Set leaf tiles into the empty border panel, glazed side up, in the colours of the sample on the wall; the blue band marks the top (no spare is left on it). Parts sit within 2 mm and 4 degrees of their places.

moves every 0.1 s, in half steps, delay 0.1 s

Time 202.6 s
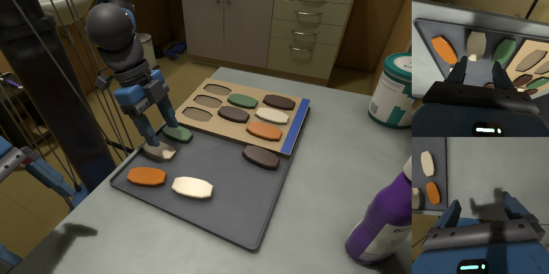C542 R441580293545589488473501404094e364551357 L473593351526596486550499586058e437552435

hold
L499500498
L500498500500500500500
hold
L500506500
L498516501
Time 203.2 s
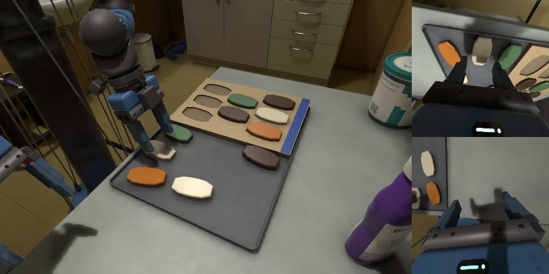C542 R441580293545589488473501404094e364551357 L470594349525596486550500586058e437552434

L498524501
L499526498
L500524500500500500491
L500518500
L500512500
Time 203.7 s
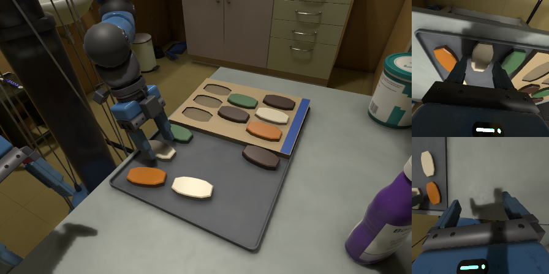C542 R441580293545589488473501404094e364551357 L470600349525596486551500586058e437552435

hold
hold
L498498501500500500483
hold
hold
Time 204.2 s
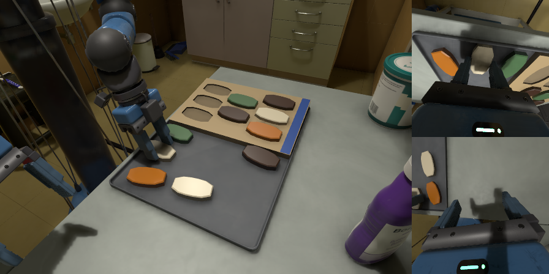C542 R441580293545589488473501404094e364551357 L470601349525596486550500586043e437552435

hold
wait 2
L500486500
L501470502
L505460506
L512458516
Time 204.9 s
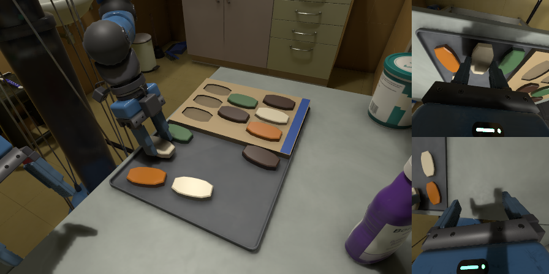C542 R441580293545589488473501404094e364551357 L470597350525596486551500586043e437552435

L522462534
L532470549502500499500
L541480560503500497500
L547490567503500497500
L547502570503500497500
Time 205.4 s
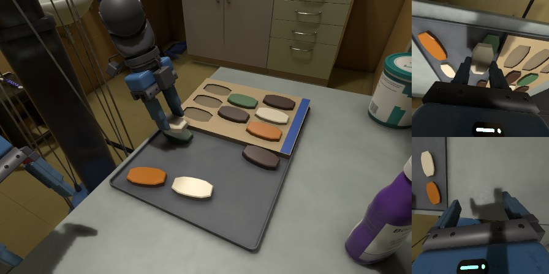C542 R441580293545589488473501404094e364551357 L479589362526596486551499586043e435552441

L546512569503500497500
L541516560
L535516549
L523514533502500499500
L513512521
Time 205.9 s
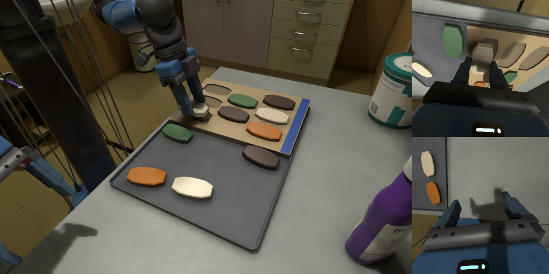C542 R441580293545589488473501404094e364551357 L490593378527596488551497586043e428551449

L506506510502500499500
hold
hold
hold
L499506498
L499514498
